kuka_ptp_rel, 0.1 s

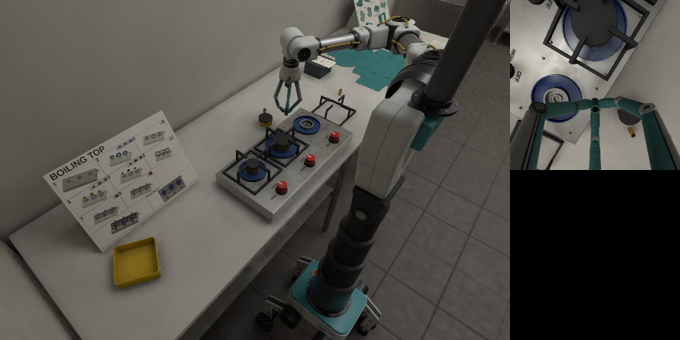R joints 73 60 -83 118 79 -88 58, 502 -281 149, -1 0 -100, 100 0 -1, 11, tips 0 -11 198, 10 6 199, -10 6 199. Torso joints 495. Base. Camera -93 636 946, 43 -52 -73, -76 -65 1

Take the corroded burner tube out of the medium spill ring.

PTP_REL {A1 -0.15, A2 -3.50, A3 -0.13, A4 -3.86, A5 -0.55, A6 0.16, A7 -0.38}
GRIP(0.0)
